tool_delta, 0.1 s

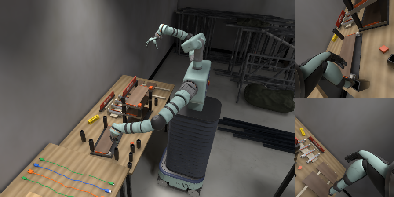R 46 786 1865, 0 100 0, -94 0 33, 81, tips 13 -10 103, 18 89 104, 3 90 105. L -220 1185 1097, 9 99 -13, 58 -15 -80, 43, tips 12 -11 104, 18 -68 105, 3 -67 105. Base. Camera 1336, 1 59 81, 100 -1 0

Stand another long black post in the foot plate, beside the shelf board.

R500500500500500500500 L496511500507503475500t500500500i500500500 B500500500
